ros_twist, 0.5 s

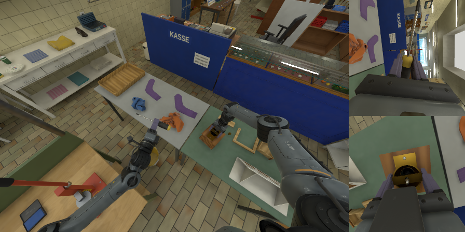R 434 -491 175, -8 24 -97, 95 30 0, 74. L 545 -64 488, 79 -61 -12, -10 -31 94, 27. Base. Camera 222 -29 1057, 48 -22 -85, -42 -91 0

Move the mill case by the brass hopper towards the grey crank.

right_twist: {linear: {x: -0.001, y: 0.000, z: -0.048}, angular: {x: 0.02, y: 0.01, z: 0.00}}
right_gripper: {position: 0.064}
left_twist: {linear: {x: 0.000, y: 0.000, z: 0.000}, angular: {x: 0.00, y: 0.00, z: 0.00}}
left_gripper: {position: 0.000}
cmd_vel: {linear: {x: 0.000, y: 0.000}, angular: {z: 0.000}}
